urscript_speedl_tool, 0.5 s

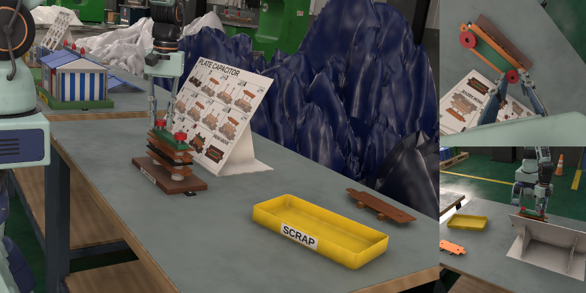R -127 319 1262, 0 100 1, -100 0 4, 28. Base. Camera 457, 3 29 96, 100 -9 0

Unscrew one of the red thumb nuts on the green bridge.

speedl(in_tool([0.000, -0.001, 0.000, -0.01, 0.00, -2.13]), a=5)
rq_move(253)
set_base([0.000, 0.000, 0.000])
